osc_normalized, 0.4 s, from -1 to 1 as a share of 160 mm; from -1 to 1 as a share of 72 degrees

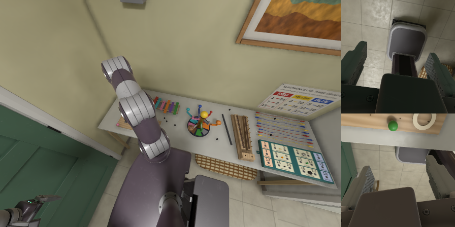R 292 -384 184, -5 17 -98, -95 -31 0, 84. L 424 159 312, 0 0 -100, 0 -100 0, 94. Base. Head -75 58. Camera -39 -68 923, 14 -51 -85, -97 -26 0

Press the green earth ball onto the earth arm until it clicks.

[0.012, 0.052, -0.341, 0.000, 0.001, -0.023, -0.79, -0.001, -0.002, 0.001, 0.000, 0.000, 0.000, -1.00, 0.000, 0.000, 0.000, 0.000, 0.000]
